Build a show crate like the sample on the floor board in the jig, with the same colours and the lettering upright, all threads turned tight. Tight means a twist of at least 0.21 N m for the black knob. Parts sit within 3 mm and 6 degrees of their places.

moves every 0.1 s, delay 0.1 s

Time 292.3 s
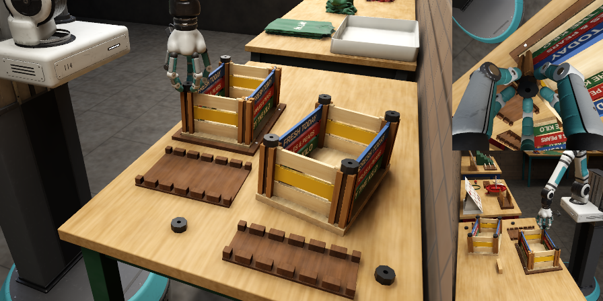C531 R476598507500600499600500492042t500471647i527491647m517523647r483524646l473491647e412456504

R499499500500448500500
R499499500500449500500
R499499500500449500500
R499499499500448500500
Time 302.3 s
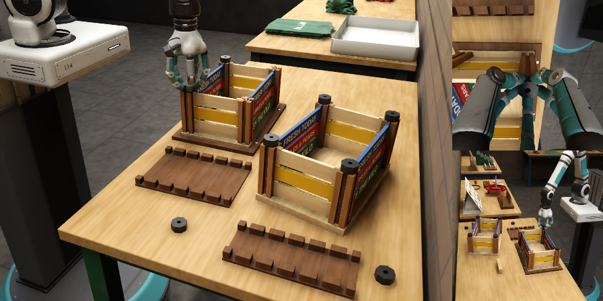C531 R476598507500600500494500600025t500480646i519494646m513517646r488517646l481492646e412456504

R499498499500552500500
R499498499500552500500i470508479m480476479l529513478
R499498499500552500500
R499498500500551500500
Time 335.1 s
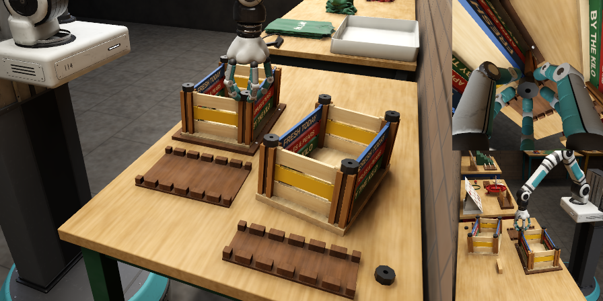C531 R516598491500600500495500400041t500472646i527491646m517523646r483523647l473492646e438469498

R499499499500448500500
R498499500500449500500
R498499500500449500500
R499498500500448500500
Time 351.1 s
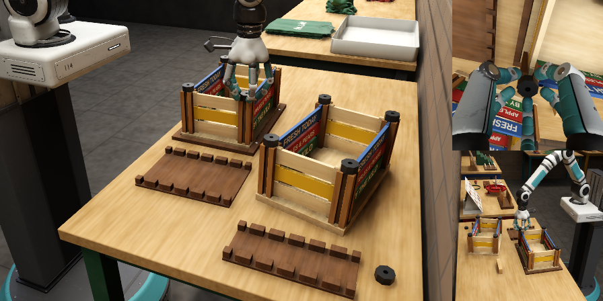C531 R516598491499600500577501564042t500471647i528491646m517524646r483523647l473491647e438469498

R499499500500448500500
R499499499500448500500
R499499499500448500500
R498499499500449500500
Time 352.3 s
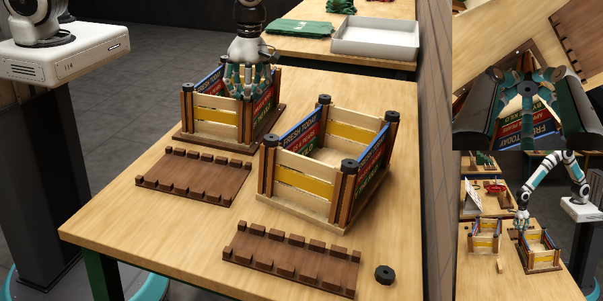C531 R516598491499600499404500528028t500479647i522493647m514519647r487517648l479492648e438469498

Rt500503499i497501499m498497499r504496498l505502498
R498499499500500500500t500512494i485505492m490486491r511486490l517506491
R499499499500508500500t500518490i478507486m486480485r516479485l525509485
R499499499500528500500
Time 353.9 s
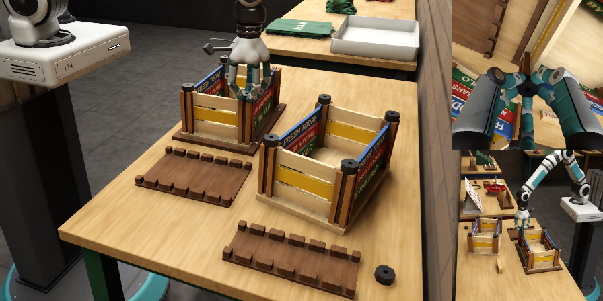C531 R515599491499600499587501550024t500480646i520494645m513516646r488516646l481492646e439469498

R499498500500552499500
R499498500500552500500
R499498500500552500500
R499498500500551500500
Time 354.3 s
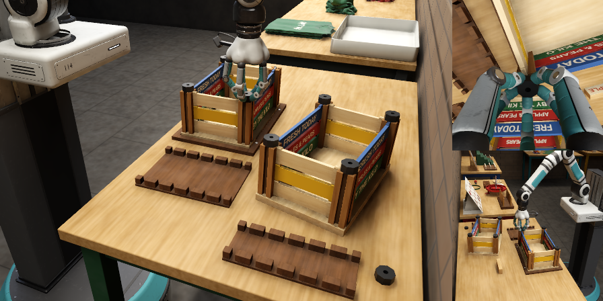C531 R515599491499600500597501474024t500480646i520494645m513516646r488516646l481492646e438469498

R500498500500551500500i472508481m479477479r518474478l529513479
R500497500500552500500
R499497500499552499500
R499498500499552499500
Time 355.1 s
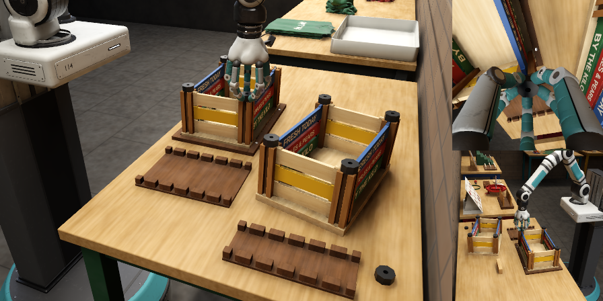C531 R516599491499600500465499406024t500480646i520494645m513517646r488516646l481493646e439469498

R499497499500552500500
R499497499500552500500
R499497499499552499500t500514493i482504490m486485489r512483489l519508489
R499497499499551499500t500502499i497501499m497497499r502497499l504501499
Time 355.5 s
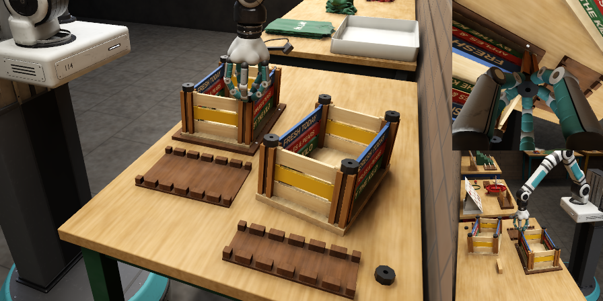C531 R516599491499600500414499450025t500480646i520494646m513517646r488516647l481493646e439469498

R499497499500543500500t500499500i501500500m500501500r500501500l499500500
R498498499500524500500
Rt500500499i500500499m500500499r500500499l500500499
Rt500500499i501500499m500500499r500500499l500500499
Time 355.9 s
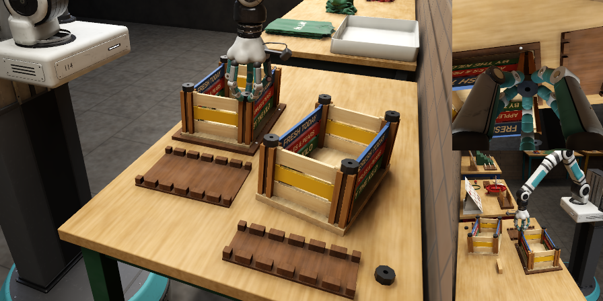C531 R516598491499600500401499488029t500478647i522493646m514518647r486518647l478492647e438469498

Rt500497499i504499500m502503499r498502499l498499499
Rt500493499i507498500m504506499r496506499l494498499
R499499500500499500500t500492500i506498501m503506500l494498499
R499499500500483500500t500495501i503498501m502503501l496499500
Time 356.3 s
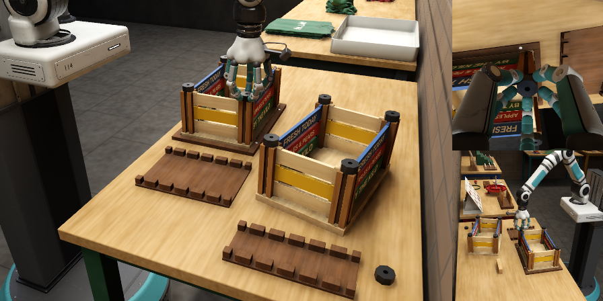C531 R516598491499600499401499487040t500472646i527492646m517523646r484522646l474491646e438469498

R499499500500462500500t500499501r499502501
R498499499500451500500
R498499499501449500500
R499499499501449500500
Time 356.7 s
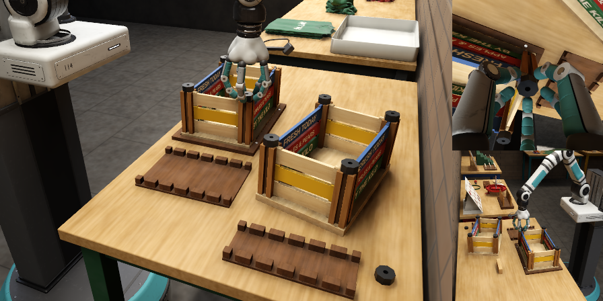C531 R515598491499600499430499429043t500471647i528491647m517523647r482524647l472490646e438469498

R499499500500450500500
R499499500500450500500
R499499500500449500500
R499499499500449500500
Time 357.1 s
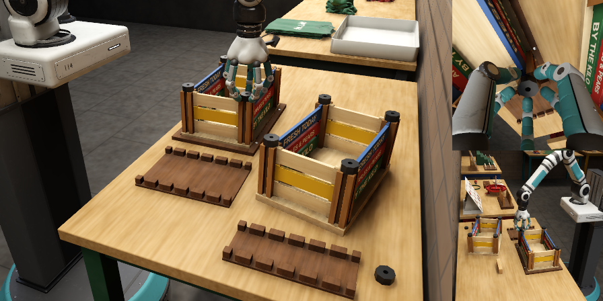C531 R516598491500600499499499400043t500471647i528491647m517523647r483524647l472490646e438469498

R498499499500449501500
R499499499501449501500
R499499499501449500500
R498499499500449500500
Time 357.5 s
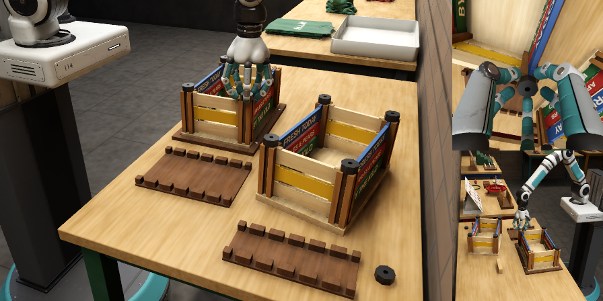C531 R516598491499600500569500428043t500471647i528491647m517523647r483524647l472490646e438469498

R498498500500449500500
R499499500500449500500
R499499499500449500500
R499499500500449501500
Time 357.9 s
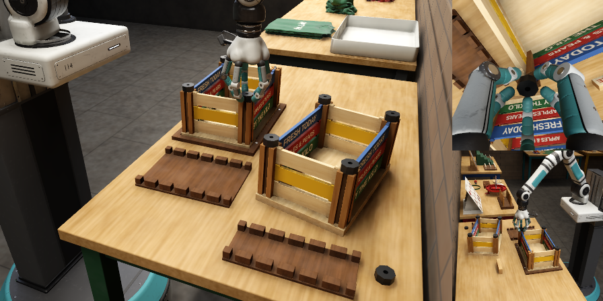C531 R516598491500600499600500496043t500471647i528491647m517523647r483524647l472490646e438469498

R499499500500449501500
R499499499501449500500
R498499499501450500500
R498499499500450500500
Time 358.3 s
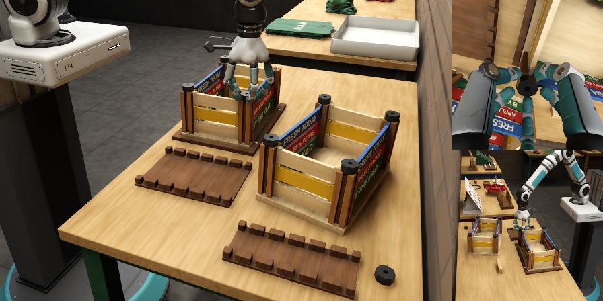C531 R516598491499600500574501567043t500471647i528491647m517523647r483524647l472490646e438469498

R499499500500449500500
R499499500500449500500
R499499500500449500500
R499499499500449500500r501499500
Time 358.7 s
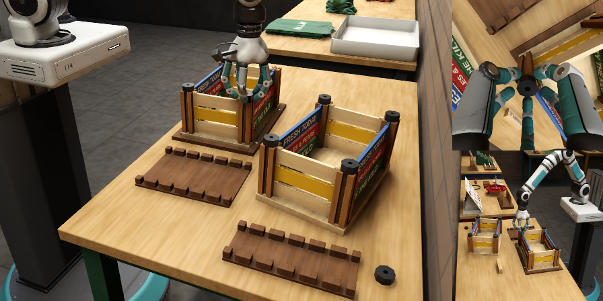C531 R516598491500600499507501600043t500471647i528491647m517523647r483524647l472490646e438469498

R499499499500449500500t500504500i496501500m497497500r503496500l503501500
R498499499500449501500t500505500i495502500m497496500r503495500l504502500
R498499500500449501500t500505500m497496500r503495500l504502500
R499499500501449500500t500505500i495502500m497496500r504495499l504502500
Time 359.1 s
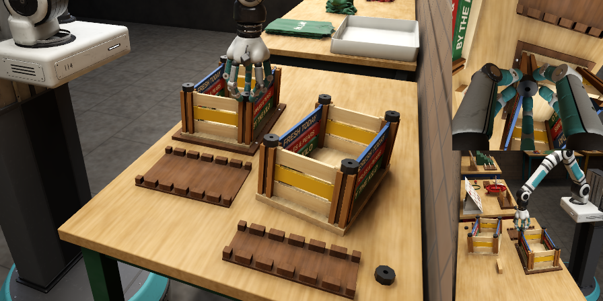C531 R516598491499600499435500576034t500475647i524492647m515520647r485520647l475492646e439469498

R499499499501459500500t500505500i495502500m497496500r504495499l504502500
R498499499500479500500t500505500i495502500m497496500r504495500l504501500
Rt500501500i500500499m496495500r501500500l505501500
Rt500504498i493501497m496495497r505495497l505501498
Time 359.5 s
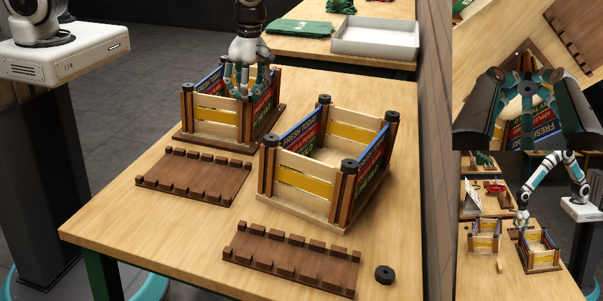C531 R516598491499600499411500546028t500478648i522494648m513518648r487517648l478493647e438469498

Rt500514492i481505489m489485489r512485489l517506490
R499499499500510500500t500522487i471509481m483477480r518476481l527509482
R499499499500530499500t500524485i468510478m481474478r520474478l530510479
R499498500500545499500i469509479l529508480
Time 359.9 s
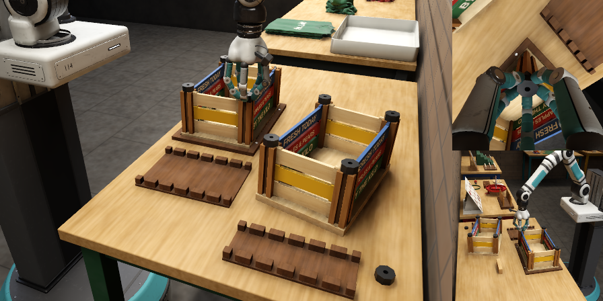C531 R516599491499600499423500563024t500480646i520495646m512516646r487516646l480494646e438469498

R499498500500550500500
R499498499500551500500m481476479r519476478
R499498499500551499500
R499498499499551499500
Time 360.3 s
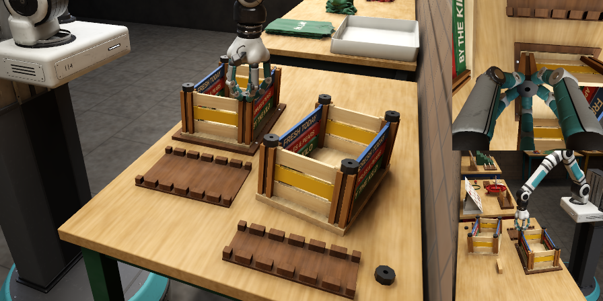C531 R516599491500600500488500599024t500480646i520495646m512516646r488515646l480494646e438469498

R499498499499551500500
R499498499500550500500
R499498499500550499500
R499497499500551499500
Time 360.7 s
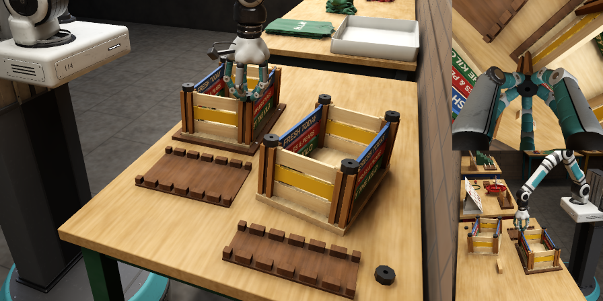C531 R516599491499600499560501580024t500480646i520495646m512516646r488515646l480494646e439469498

R499497499500551500500
R499497499500551500500i470508480r520476479l529506480
R498497500499551500500
R498497500499551499500
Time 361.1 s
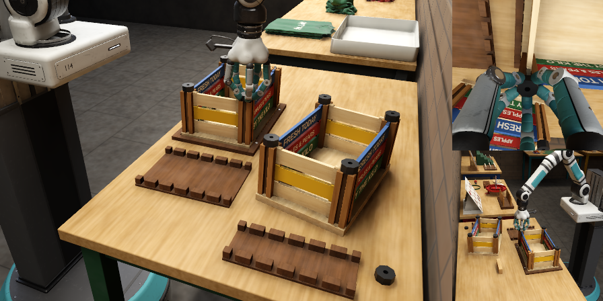C531 R516599491499600500599501515024t500480646i520495646m512516646r488515646l480494646e439470498

R499497500500550499500
R499497499500550500500
R499497500500551500500
R499497500499551499500
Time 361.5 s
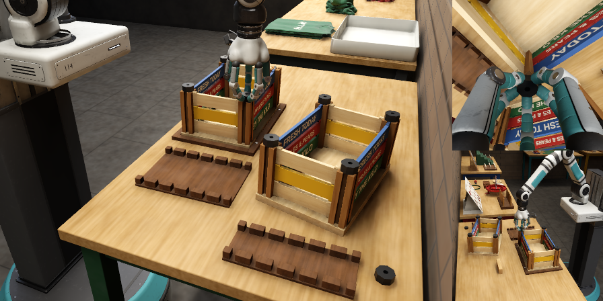C531 R516599491499600500582501443024t500480646i520495646m512516646r488515646l480494646e439469498

R498497500499551500500
R498497500500551500500
R499497499500551499500
R499497500499551500500
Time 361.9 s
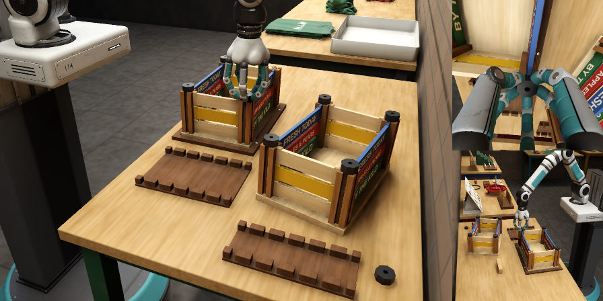C531 R516599491500600500519500402024t500480646i520494646m513516646r488516646l480494646e438469498

R499497500499551500500
R499497500500551499500i470508480m479478479r518475479l530504480
R499497499500545499500i470510480m477479479l530502480
R500497499500526500500m474480479r514473480l530499481
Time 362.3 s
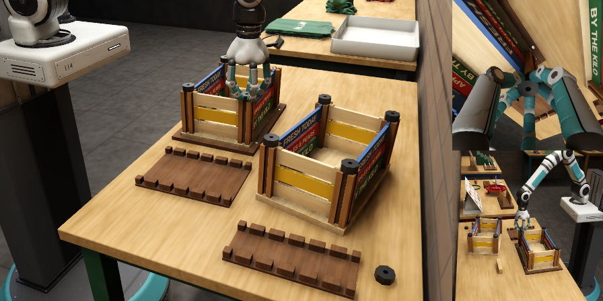C531 R515599491500600500449500414025t500480646i519490646m517513646r493518646l480497645e438469498

Ri471514479m472481478r511472480l529498481
Ri472516479m470482478r509470480
hold
Rt500515492i480510488m479486487r509481488l519502490
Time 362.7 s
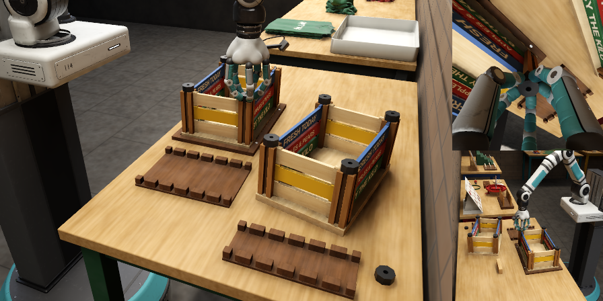C531 R515599491499600500444499417025t500480646i519490646m518513646r493519646l481496645e439469498

R500497499500502500500t500504498i495502498m495497498r502495498l505500498
Rt500499500i500499500m501500500r500501500l500501500
Rl499500500
Rt500499499i501500499m500500499r500500499l500499499
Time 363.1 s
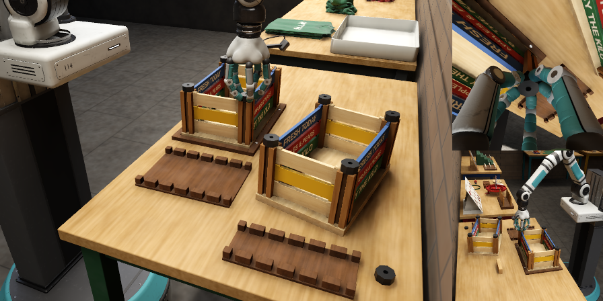C531 R516598491499600500443499418030t500477647i520489647m519514647r492521647l478496646e439469498

Rm500501499r500499499l500499499
Rt500497500i504499500m502503500r498501499l498498499
Rt500492500i507499500m502508500r493505499l494496499
Rt500491500i508500500m501509500r490506499l491494500
R498499499t500494500i506501500m499508500r492504500l493496501
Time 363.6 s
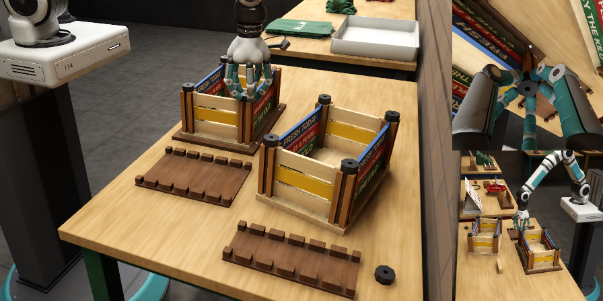C531 R516598491499600500442499418038t500472646i524489646m520518646r489523646l475494645e439469498

Rt500498500r495501501l497498501
Rm499503500l500500501
Ri501501501r499499501
Rm499501500
hold
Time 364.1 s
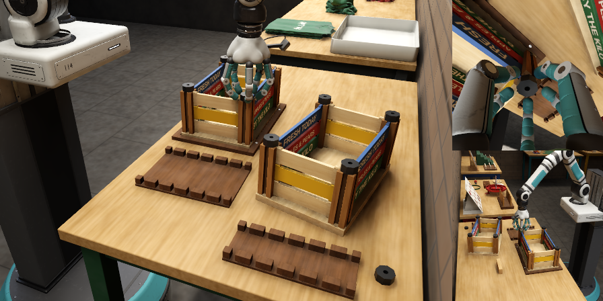C531 R516598491499600500442499418046t500469646i529490647m518525646r482525647l471491646e438469498

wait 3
R498499499
hold
hold
R499493499
R499487499
R498481500
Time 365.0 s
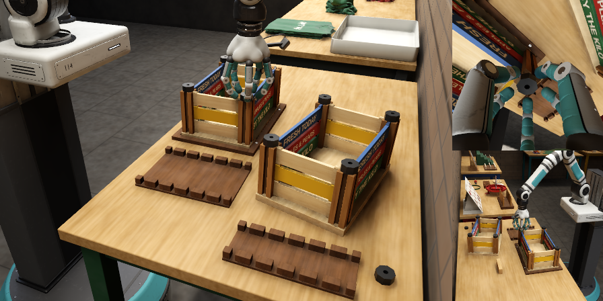C531 R516596490499600500442499418046t500469646i529490647m518525646r482525647l471491646e437468498

R498478500
R499481500
R499486499
R499493499
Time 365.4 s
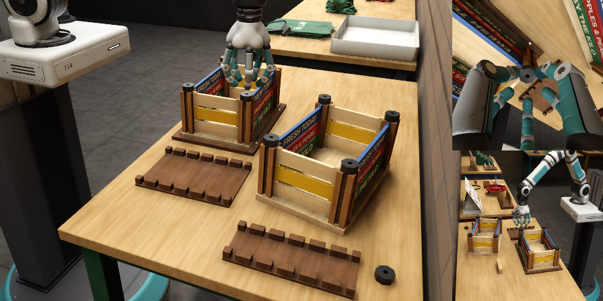C531 R515588491499600500442499418046t500469646i529490647m518525646r482525647l471491646e433466499

hold
hold
hold
hold
B505502500
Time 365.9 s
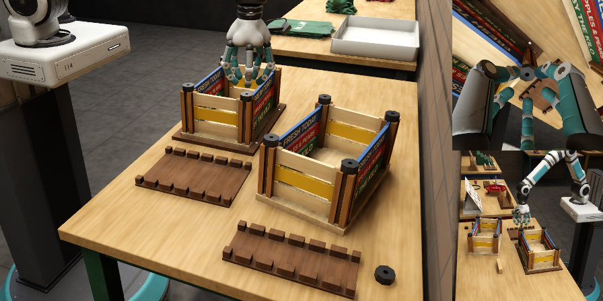C531 R515588491499600500442499418046t500469646i529490647m518525646r482525647l471491646e433466499

B512506500
B521511500
B529515500
B536518500
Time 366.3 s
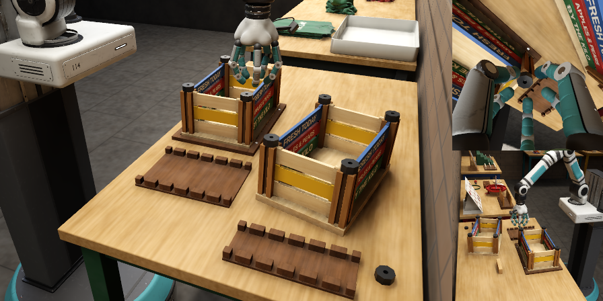C531 R527588492499600500442499418046t500469646i529490647m518525646r482525647l471491646e442466499

B542521500
B546523500
B548524500
B548524500
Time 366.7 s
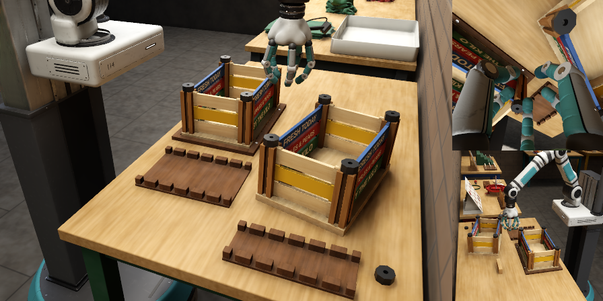C531 R547588493499600500442499418046t500469646i529490647m518525646r482525647l471491646e464466501

B548524500
B546523500
B542521500
B537519500
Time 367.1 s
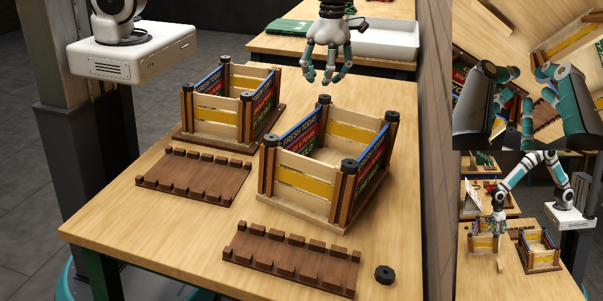C531 R569588495499600500442499418046t500469646i529490647m518525646r482525647l471491646e487466503

B530516500
B523512500
B515507500
hold
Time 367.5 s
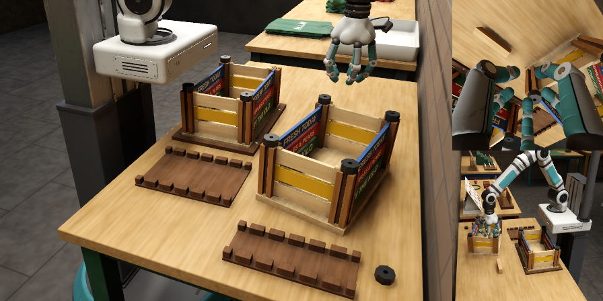C531 R581588496499600500442499418046t500469646i529490647m518525646r482525647l471491646e498465504

hold
hold
hold
hold
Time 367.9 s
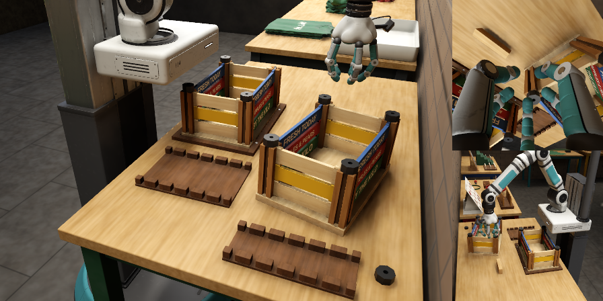C531 R581588496499600500442499418046t500469646i529490647m518525646r482525647l471491646e498466504

hold
hold
hold
R498499491500497500500
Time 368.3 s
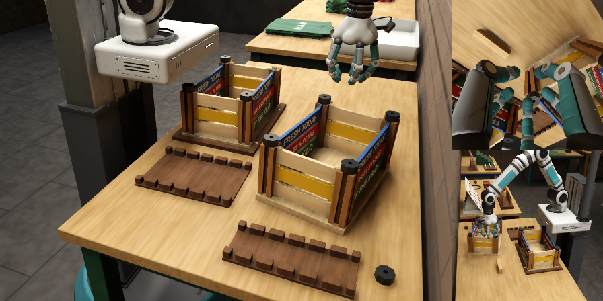C531 R581588496499600500442499418046t500469646i529490647m518525646r482525647l471491646e499466504

R497499480500493500500
R496499466500488500500
R496499455500484500500
R495499450500483499500
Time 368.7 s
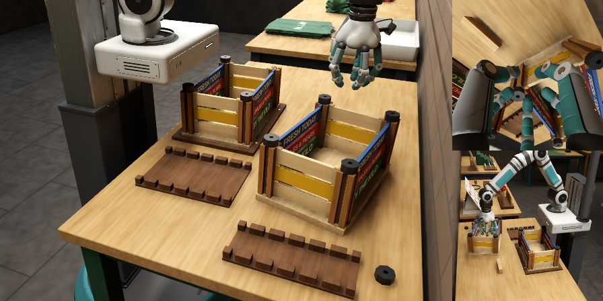C531 R580588482499600500457499410046t500469646i529490647m518525646r482525647l471491646e499466499

R494500449500482499500
R494499449500482500500
R495499449500482500500
R495499449500482500500
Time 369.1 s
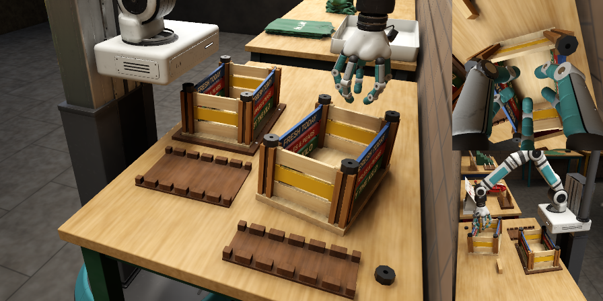C531 R579588460500600500483500401046t500469646i529490647m518525646r482525647l471491646e500468490

R495499449499481500500
R495499448499481500500
R495500449500483500500
R495499448500486499500
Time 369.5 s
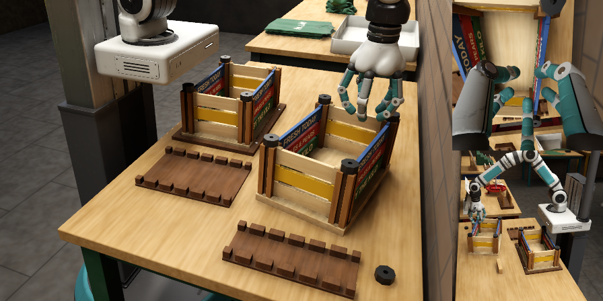C531 R577588437500600500510500401046t500469646i529490647m518525646r482525647l471491646e501473481

R495499448500490499500
R495499448499494500500
R495500448
R495501447
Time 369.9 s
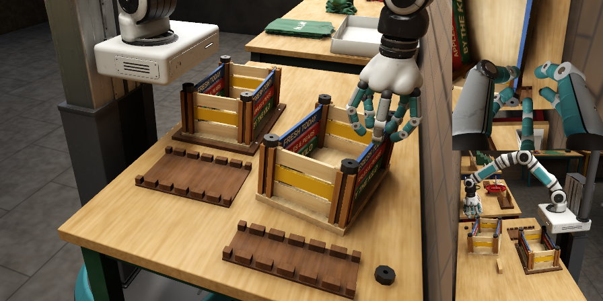C531 R576588414500600500521500402046t500469646i529490647m518525646r482525647l471491646e503480470

R495503447
R495509449
R495515451
R496524455
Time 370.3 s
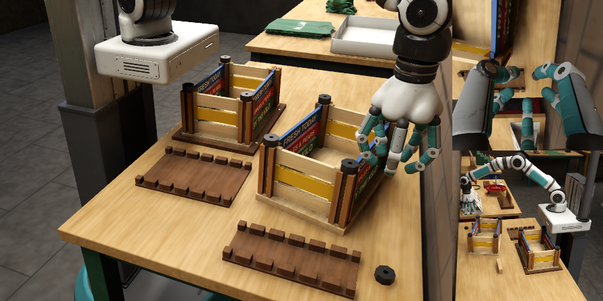C531 R574592391500600500521500402046t500469646i529490647m518525646r482525647l471491646e506492457

R497531460
R497539468
R497544477
R498546485
